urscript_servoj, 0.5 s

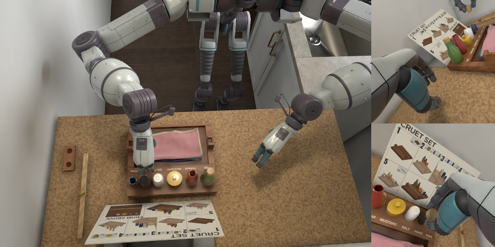R joints 89 63 -43 109 60 -84 39, 751 -388 201, 2 1 -100, 100 -7 2, 19, tips 22 32 153, 30 74 155, 6 69 154. L joints 133 50 -113 121 49 -33 57, 710 40 132, 23 -19 -95, -72 62 -30, 40, tips 21 -28 153, 30 -88 155, 6 -88 154. Torso joints 435. Base. Camera 1051 -296 1214, -41 4 -91, 2 100 3
servoj([1.5489, 1.1067, -0.7460, 1.8980, 1.0396, -1.4746, 0.6846]) # right
rq_move(215) # right
set_thumb([0.022, 0.032, 0.153]) # right
set_index([0.030, 0.074, 0.155]) # right
set_middle([0.006, 0.069, 0.154]) # right
servoj([2.3300, 0.8702, -1.9719, 2.1087, 0.8487, -0.5762, 0.9887]) # left
rq_move(170) # left
set_thumb([0.021, -0.028, 0.153]) # left
set_index([0.030, -0.088, 0.155]) # left
set_middle([0.006, -0.088, 0.154]) # left
set_torso([0.435])
set_base([0.000, 0.000, 0.0000])

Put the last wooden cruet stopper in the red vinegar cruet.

servoj([1.6094, 0.9359, -0.8000, 1.8910, 0.9779, -1.5392, 0.7263]) # right
rq_move(247) # right
set_thumb([0.023, 0.044, 0.151]) # right
set_index([0.030, 0.064, 0.151]) # right
set_middle([0.007, 0.065, 0.152]) # right
servoj([2.3284, 0.8709, -1.9716, 2.1087, 0.8470, -0.5749, 0.9894]) # left
set_index([0.030, -0.087, 0.155]) # left
set_base([0.000, 0.000, -0.0001])
